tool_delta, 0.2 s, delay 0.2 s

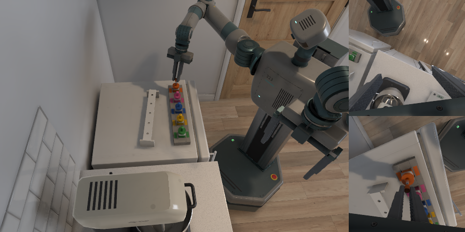R 42 966 1001, -11 96 -26, 91 -1 -42, 14. L 323 589 324, 0 100 0, 64 0 -77, 128. Base. Camera 1940, 3 79 61, 100 -3 0

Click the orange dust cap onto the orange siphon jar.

R502499503500500500493 L500500500500500500500 B500500500
